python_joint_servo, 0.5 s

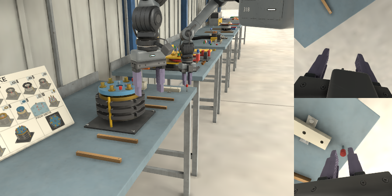R joints 92 120 -139 110 -44 -15 -17, 88 -563 57, 0 0 -100, -100 0 0, 25. L joints 103 13 -119 68 -70 21 60, 599 129 273, 0 0 -100, -100 -9 0, 64. Torso joints 551. Base. Camera 896 901 523, -33 -89 -32, -93 36 -3
right.servo_j([1.598, 2.103, -2.431, 1.917, -0.764, -0.268, -0.292])
right.gripper.move(0.025)
left.servo_j([1.789, 0.229, -2.070, 1.180, -1.228, 0.363, 1.050])
left.gripper.move(0.064)
torso.move(0.551)
base.move(0.000, 0.000, 0.000)

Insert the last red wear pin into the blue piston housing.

right.servo_j([1.622, 2.083, -2.480, 1.893, -0.734, -0.268, -0.296])
left.servo_j([1.790, 0.229, -2.069, 1.180, -1.229, 0.364, 1.050])
